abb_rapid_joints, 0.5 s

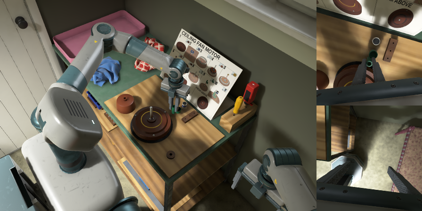R joints -30 125 36 127 -65 73 -127, 448 -337 245, 0 0 -100, 0 -100 0, 128. L joints 98 40 -110 103 -87 74 -95, 606 219 65, 0 0 -100, 40 -92 0, 19. Torso joints 660. Base. Camera 27 -390 1075, 40 51 -76, 79 -62 0
T_ROB_R: MoveAbsJ [-29.5,125.3,35.6,127.3,-64.8,72.7,-127.0], vmax, fine, tool0;
T_ROB_R: g_MoveTo 128.0;
T_ROB_L: MoveAbsJ [98.1,39.7,-109.7,102.6,-87.1,74.4,-94.9], vmax, fine, tool0;
T_ROB_L: g_MoveTo 18.6;
Set_torso [660.0];
Set_base [0.0,0.0,0.0];

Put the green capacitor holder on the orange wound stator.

T_ROB_R: MoveAbsJ [-29.6,125.3,35.6,127.3,-64.9,72.7,-127.0], vmax, fine, tool0;
T_ROB_L: MoveAbsJ [106.8,45.0,-105.9,116.0,-81.2,81.5,-123.9], vmax, fine, tool0;
T_ROB_L: g_MoveTo 9.9;
